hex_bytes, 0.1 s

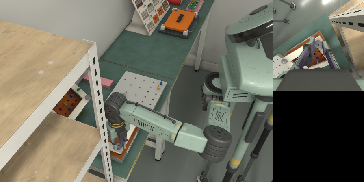R -78 1000 691, 0 100 0, -83 0 -56, 22. Base. Camera 1094, 0 71 71, 100 0 0

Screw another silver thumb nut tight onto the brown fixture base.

800801820800800800FFA800800800
